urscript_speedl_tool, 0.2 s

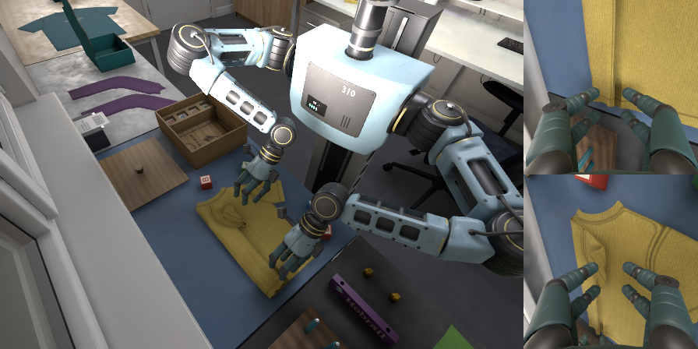R -16 660 448, -42 84 -35, 64 54 54, 31, tips 18 -24 131, 19 24 131, -19 24 131, -19 -23 131. L 82 663 244, -36 88 -30, 68 47 56, 29, tips 19 23 131, 19 -23 131, -19 -23 131, -19 23 131. Base. Camera 716, 3 78 63, 100 -4 0

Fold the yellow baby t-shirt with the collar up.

speedl(in_tool([0.002, 0.018, -0.076, -0.53, -0.01, 0.01]), a=5) # right
rq_move(183) # right
set_thumb([0.000, 0.000, 0.000]) # right
set_index([0.000, 0.000, 0.000]) # right
set_middle([0.000, 0.000, 0.000]) # right
set_ring([0.000, 0.000, 0.000]) # right
speedl(in_tool([-0.001, 0.011, -0.062, -0.40, -0.01, 0.01]), a=5) # left
rq_move(186) # left
set_thumb([0.000, 0.000, 0.000]) # left
set_index([0.000, 0.000, 0.000]) # left
set_middle([0.000, 0.000, 0.000]) # left
set_ring([0.000, 0.000, 0.000]) # left
set_base([0.000, 0.000, 0.00])
